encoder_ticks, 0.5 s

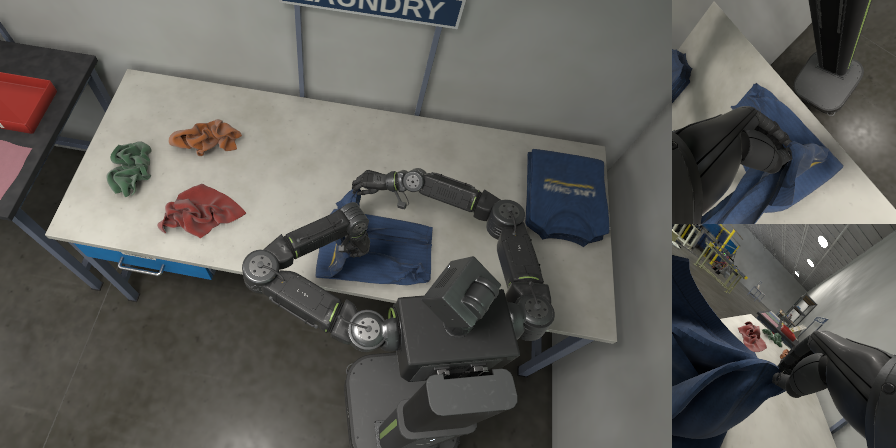R joints 81 10 -91 67 126 -24 -48, 586 163 1011, 12 48 -87, 22 84 49, 0, tips 14 37 103, 16 50 106, 3 49 106, -10 42 103, -23 43 92. L joints 100 61 -99 128 98 -81 -39, 377 218 1009, 13 48 -87, 23 84 49, 0, tips 15 -39 102, 18 -50 106, 4 -48 105, -10 -43 102, -24 -45 92. Torso joints 744. Base. Camera -257 345 2467, 45 -6 -89, -9 -100 2
2967,2164,1009,2815,3476,1775,1507,0,14,37,103,16,50,106,3,49,106,-10,42,103,-23,43,92,3182,2744,918,3504,3159,1129,1602,0,15,-39,102,18,-50,106,4,-48,105,-10,-43,102,-24,-45,92,744,0,0,2048

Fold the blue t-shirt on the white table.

2710,2228,1281,2870,3549,1752,1185,0,16,52,96,16,35,100,4,42,103,-10,42,102,-23,43,92,3295,2531,745,3535,3074,1114,1820,0,15,-52,95,17,-37,101,4,-43,103,-10,-44,102,-24,-46,92,745,0,0,2048
